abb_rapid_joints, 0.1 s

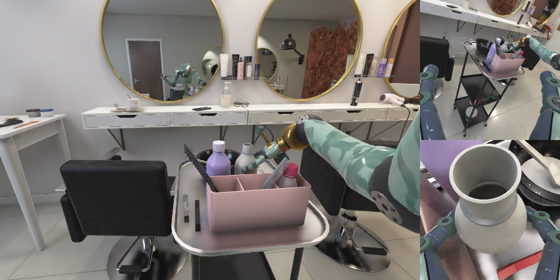R joints -5 37 48 72 78 -77 17, 302 -500 931, 73 27 -63, 34 -94 0, 49, tips 0 -30 96, 0 31 97. L joints 12 13 18 120 100 -92 58, 332 114 1131, 20 -98 -7, -94 -21 27, 83, tips 0 50 96, 0 -49 97. Torso joints 481. Camera 88 -74 1154, 59 -74 -32, -78 -62 0
T_ROB_R: MoveAbsJ [-5.5,36.7,48.1,71.6,78.2,-77.1,16.9], vmax, fine, tool0;
T_ROB_R: g_MoveTo 49.2;
T_ROB_R: Set_thumb [0.0,-29.5,96.0];
T_ROB_R: Set_index [0.0,30.6,96.7];
T_ROB_L: MoveAbsJ [11.8,13.4,17.8,120.0,99.8,-92.4,58.5], vmax, fine, tool0;
T_ROB_L: g_MoveTo 83.2;
T_ROB_L: Set_thumb [0.0,49.7,96.4];
T_ROB_L: Set_index [0.0,-49.4,96.7];
Set_torso [481.4];

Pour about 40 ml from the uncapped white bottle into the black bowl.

T_ROB_R: MoveAbsJ [-6.2,38.2,49.0,75.6,77.8,-78.1,20.8], vmax, fine, tool0;
T_ROB_R: g_MoveTo 34.6;
T_ROB_R: Set_thumb [0.0,9.7,77.3];
T_ROB_R: Set_index [0.0,-20.3,60.7];
